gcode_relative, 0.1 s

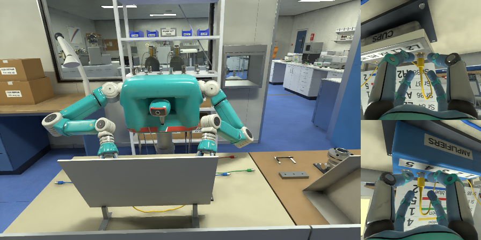R 438 -201 93, 67 20 -71, 23 86 46, 38, tips 0 -26 123, 24 0 123, 0 26 123, -26 0 123. L 445 190 94, 61 -20 -76, -24 87 -42, 37, tips 0 24 123, 24 0 123, 0 -26 123, -26 0 123. Base. Camera 1118 80 582, -93 2 -36, 3 100 -2

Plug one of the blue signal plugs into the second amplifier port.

T1 G91 G1 X-5.0 Y-1.6 Z6.3 A0.0 B0.0 C0.0 S40.9
T1 M100 (middle) 0.0 -1.9 -0.5
T1 M100 (ring) 1.1 0.0 -0.1
T2 G91 G1 X-4.2 Y1.8 Z6.6 A0.0 B0.0 C0.0 S40.4
T2 M100 (middle) 0.0 1.3 0.3
T2 M100 (ring) 1.9 0.0 -0.5
